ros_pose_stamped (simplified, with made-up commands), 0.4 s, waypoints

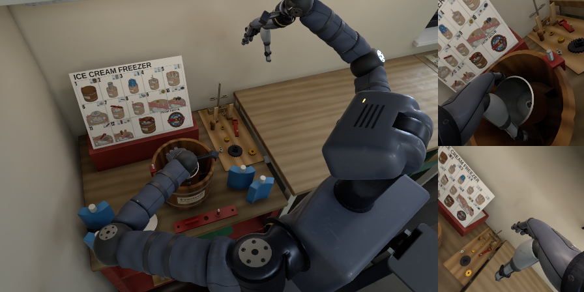R 585 -223 533, 0 0 -100, 100 0 0, 96, tips 15 -12 123, 21 106 124, 4 106 125, -13 107 122, -28 104 102. L 543 106 152, 0 -1 -100, -96 29 0, 96, tips 15 22 118, 21 -113 120, 4 -116 120, -12 -116 116, -28 -113 96. Base. Camera 11 409 1063, 47 -41 -78, -60 -80 6
right_pose: {position: {x: 0.5847, y: -0.2230, z: 0.5330}, orientation: {x: -0.707, y: -0.707, z: 0.000, w: 0.001}}
right_gripper: {position: 0.0960}
right_thumb: {thumb_x: 0.0149, thumb_y: -0.0120, thumb_z: 0.1231}
right_index: {index_x: 0.0211, index_y: 0.1056, index_z: 0.1242}
right_middle: {middle_x: 0.0039, middle_y: 0.1063, middle_z: 0.1253}
right_ring: {ring_x: -0.0125, ring_y: 0.1067, ring_z: 0.1216}
right_little: {little_x: -0.0281, little_y: 0.1044, little_z: 0.1022}
left_pose: {position: {x: 0.5425, y: 0.1063, z: 0.1524}, orientation: {x: 0.597, y: -0.802, z: 0.005, w: 0.003}}
left_gripper: {position: 0.0960}
left_thumb: {thumb_x: 0.0147, thumb_y: 0.0215, thumb_z: 0.1177}
left_index: {index_x: 0.0213, index_y: -0.1134, index_z: 0.1195}
left_middle: {middle_x: 0.0041, middle_y: -0.1163, middle_z: 0.1196}
left_ring: {ring_x: -0.0123, ring_y: -0.1162, ring_z: 0.1162}
left_little: {little_x: -0.0283, little_y: -0.1131, little_z: 0.0958}
base: {forward: 0.0000, left: 0.0000, turn_left: 0.000}

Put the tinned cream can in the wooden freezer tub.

right_pose: {position: {x: 0.5845, y: -0.2228, z: 0.5332}, orientation: {x: -0.707, y: -0.707, z: 0.000, w: 0.000}}
left_pose: {position: {x: 0.5427, y: 0.1054, z: 0.2042}, orientation: {x: 0.596, y: -0.803, z: 0.006, w: 0.001}}
left_thumb: {thumb_x: 0.0147, thumb_y: 0.0216, thumb_z: 0.1177}
left_index: {index_x: 0.0211, index_y: -0.1146, index_z: 0.1193}
left_middle: {middle_x: 0.0039, middle_y: -0.1163, middle_z: 0.1193}
left_ring: {ring_x: -0.0122, ring_y: -0.1162, ring_z: 0.1162}
left_little: {little_x: -0.0282, little_y: -0.1133, little_z: 0.0956}
